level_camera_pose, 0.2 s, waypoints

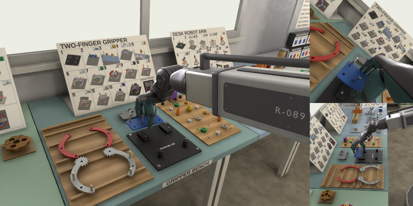R -17 451 699, -1 100 0, -55 0 84, 53, tips 15 12 123, 21 80 123, 4 80 123, -13 79 120, -28 75 108. Base. Camera 510, 2 48 88, 100 -5 0
R496613425499600500445500584053t500500500i500500500m500500500r500500500l500500500 B500500500

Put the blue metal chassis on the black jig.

R503615424500600500445500584038t499515497i500490499m500494499r500497500
